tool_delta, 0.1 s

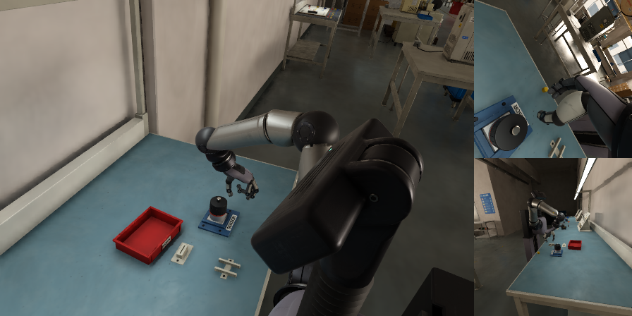R 67 597 731, -1 100 0, 100 1 -1, 38, tips 13 15 104, 20 66 105, 5 65 105, -8 34 55. Base. Camera 1515, 5 54 84, 99 -10 0

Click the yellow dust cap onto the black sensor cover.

R495530500499499485493t500506499i500494499m500495499r500500499 B500500500
